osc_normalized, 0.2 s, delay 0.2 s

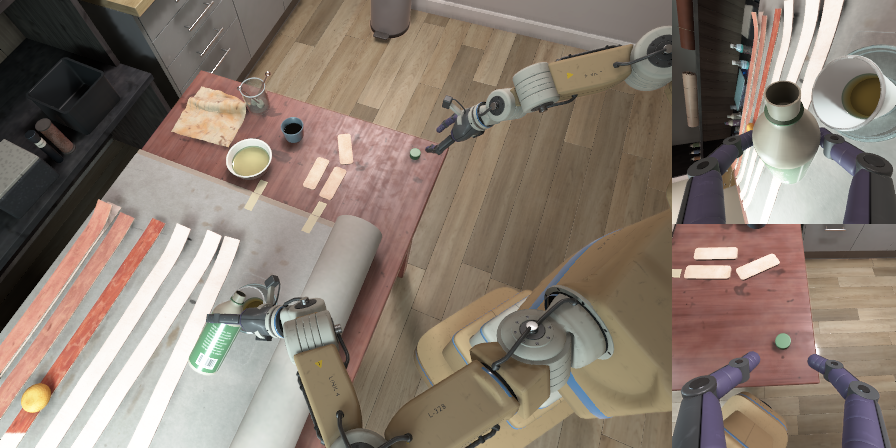R 549 39 100, 49 29 -82, 52 -86 0, 52, tips 0 -34 146, 0 34 147. L 379 690 149, 54 63 -56, -20 -55 -81, 59, tips 0 41 146, 0 -35 146. Camera 51 542 1022, 41 -16 -90, -50 -86 -7

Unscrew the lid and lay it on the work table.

[0.000, 0.000, 0.000, 0.000, 0.000, 0.000, 0.17, 0.000, 0.000, 0.000, 0.000, 0.000, 0.000, 0.009, 0.035, 0.002, 0.125, 0.005, -0.034, 0.30, 0.000, 0.000, 0.000, 0.000, 0.000, 0.000]
